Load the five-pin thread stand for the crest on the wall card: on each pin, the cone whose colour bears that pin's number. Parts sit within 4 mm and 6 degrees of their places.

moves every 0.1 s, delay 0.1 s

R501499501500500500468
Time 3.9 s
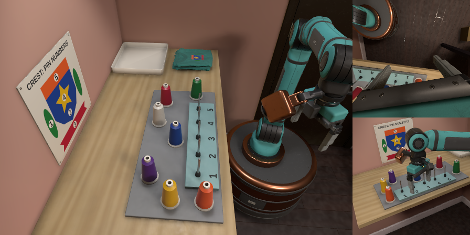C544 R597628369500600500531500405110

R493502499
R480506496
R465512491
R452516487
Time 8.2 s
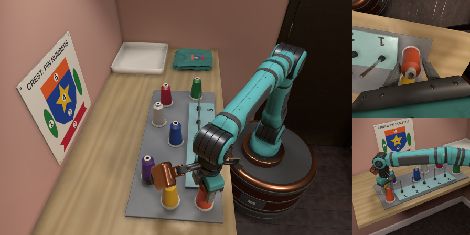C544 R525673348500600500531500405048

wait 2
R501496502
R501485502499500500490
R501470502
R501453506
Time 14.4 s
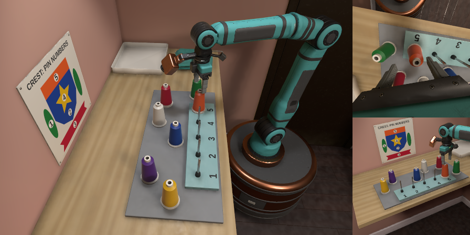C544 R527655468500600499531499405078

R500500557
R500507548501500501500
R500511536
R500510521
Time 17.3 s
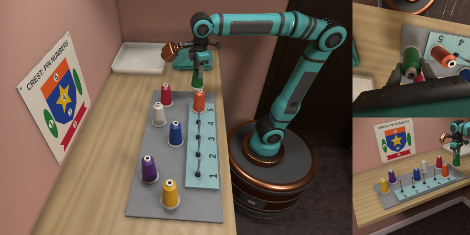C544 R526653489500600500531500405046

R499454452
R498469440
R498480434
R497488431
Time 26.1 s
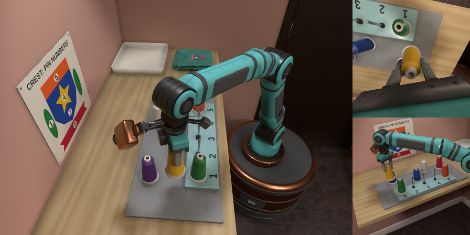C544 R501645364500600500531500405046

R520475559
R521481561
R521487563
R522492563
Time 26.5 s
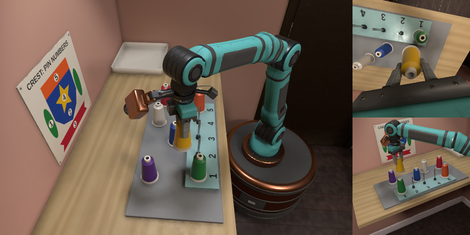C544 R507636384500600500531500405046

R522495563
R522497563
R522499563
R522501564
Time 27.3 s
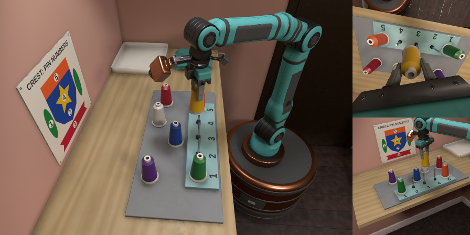C544 R521636427500600499531499405046

R511510531
R506506516
R503502506
hold
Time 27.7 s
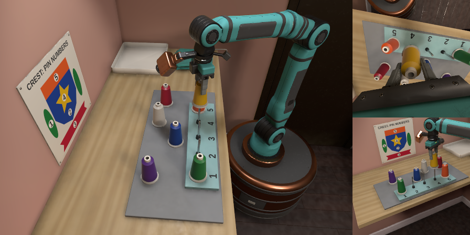C544 R525640440500600500531500405046

hold
hold
hold
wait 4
R501516500
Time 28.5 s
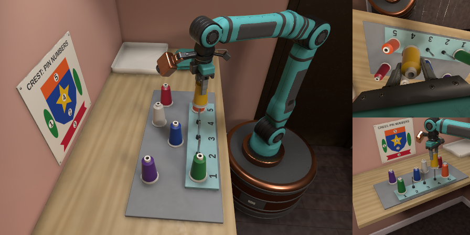C544 R525641440500600500531500405046

R501534499
R501551499
R501556500
R501551501
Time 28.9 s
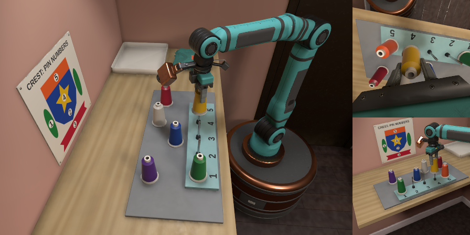C544 R525653439501600500531500405046

R501542501
R501529500
R501518500
R501509500
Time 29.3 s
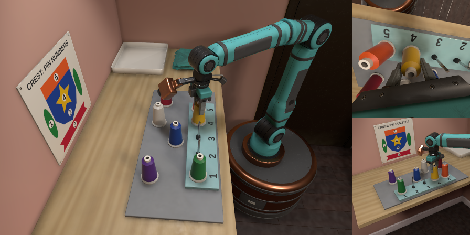C544 R525667439500600500531500405046

R501504501500500501532
hold
hold
hold
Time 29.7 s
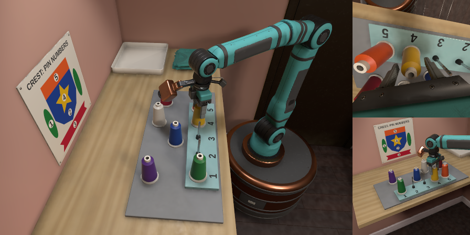C544 R525669439500600500531500405077

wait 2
R501486500
R499472502
R494459508
R486456516
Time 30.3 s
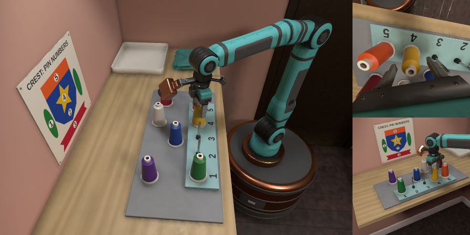C544 R525665439500600500531500405078

R475466528
R466479537
R461491544
R459496546
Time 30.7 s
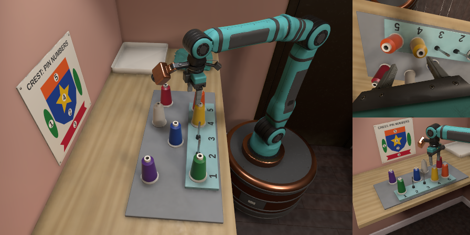C544 R517653447500600500531500405078

R459499547
R459500546
R459503546
R460505545
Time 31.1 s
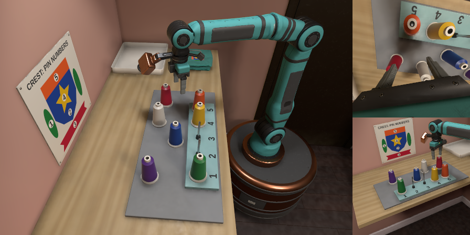C544 R503653463500600499531499405078

R466508538
R475510529
R486508517
hold
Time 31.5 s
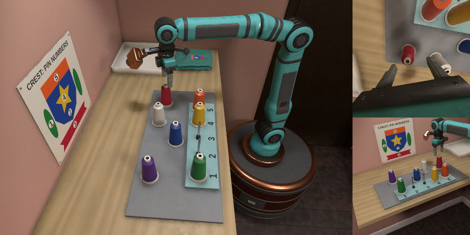C544 R490656476500600499531499405078

hold
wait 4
R501499499
hold
hold
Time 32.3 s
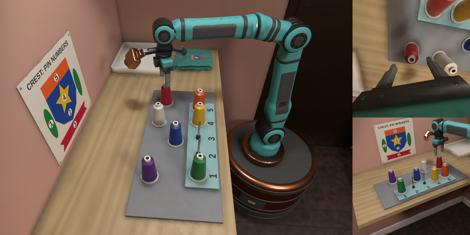C544 R488657478500600500531500405078

hold
R502515499
R502531499
R502539499
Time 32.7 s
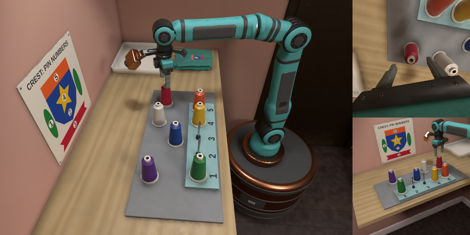C544 R488660478500600500531500405078

R502535500
R502525500
R501516500
hold
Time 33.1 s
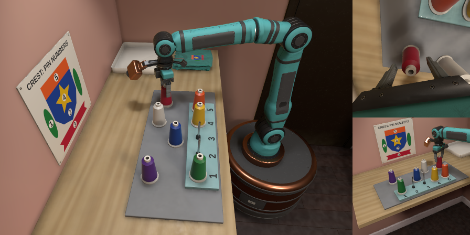C544 R489671477500600500531500405078

hold
R501500500
R501499500500500500462
hold
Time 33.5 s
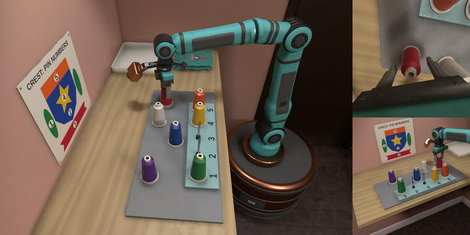C544 R489673477500600500531500405078

hold
hold
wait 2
R502497499500500500493
R502485498500500500504
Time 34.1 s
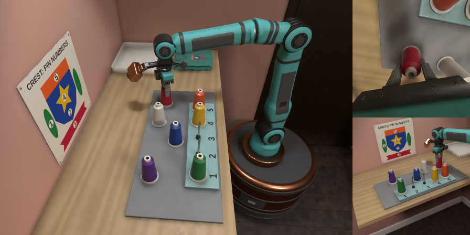C544 R489673477500600500531500405046

R504471494
R511458482
R519452469
R526452457
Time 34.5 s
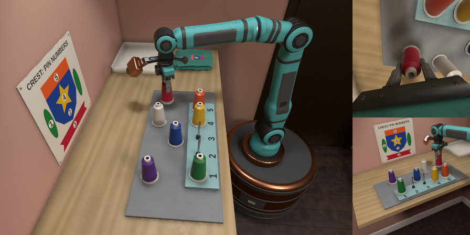C544 R490663474500600500531500405046

R529455452
R530459449
R530461448
R531463447
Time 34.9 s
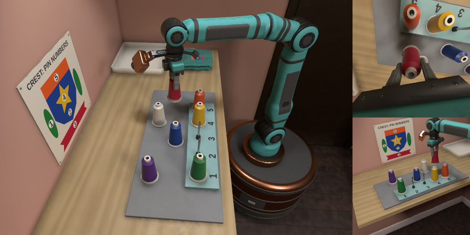C544 R500648458500600500531501405046

R532464446
R533468445
R533474443
R534488442
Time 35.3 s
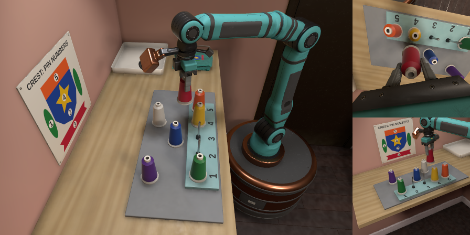C544 R511637439500600500531501405046

R534501443
R529512452
R522515464
R513512479
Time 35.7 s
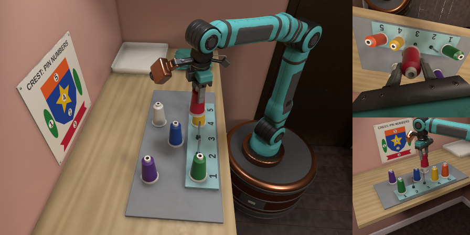C544 R522637421500600501531501405046

hold
hold
hold
R501499501
hold
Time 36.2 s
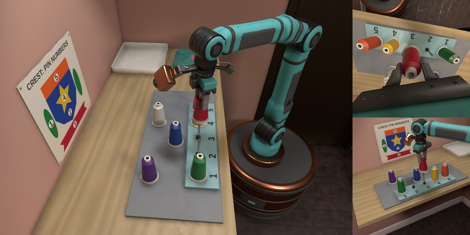C544 R524640417500600500531500405046

hold
hold
R501499502
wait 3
R499516501
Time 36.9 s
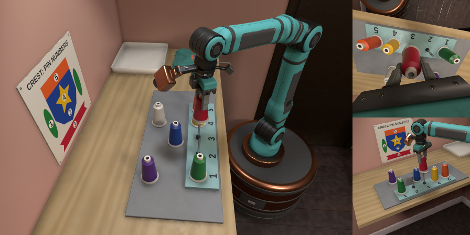C544 R524640417500600500531500405046

R498534501
R498552501
R500558501
R501553502
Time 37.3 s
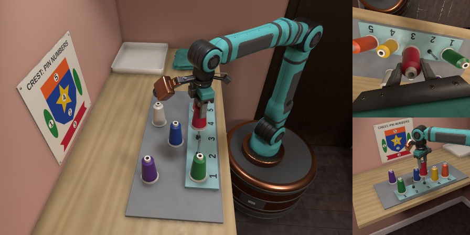C544 R523652417500600500531500405046

R501542501
R501529501
R501518501
R501509501
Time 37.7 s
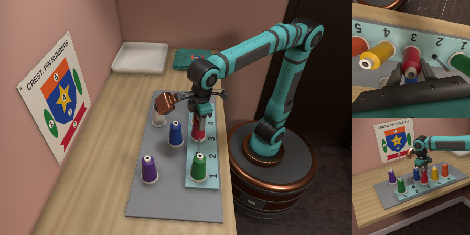C544 R523667417500600500531500405046

R501504501500500500532
hold
hold
hold
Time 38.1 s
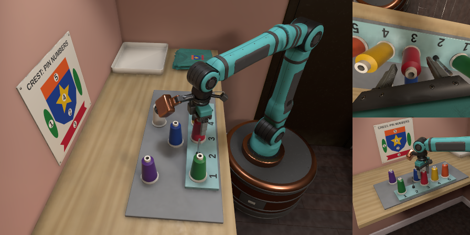C544 R523669417500600500531500405078

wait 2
R500486501
R497473501
R485464500
R470465499
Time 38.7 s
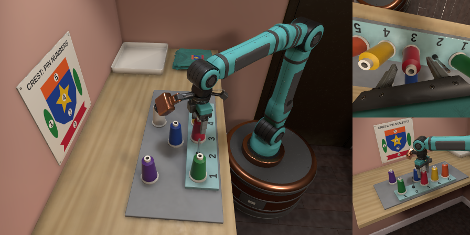C544 R523665417500600500531500405078

R456473497
R449483496
R454494497
R464502498
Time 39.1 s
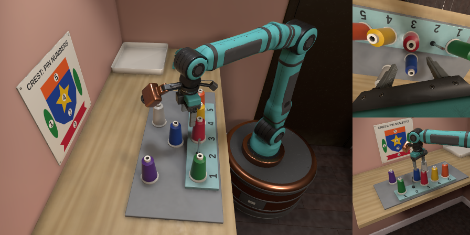C544 R510656416500600500531500405078

R479504500
hold
hold
hold
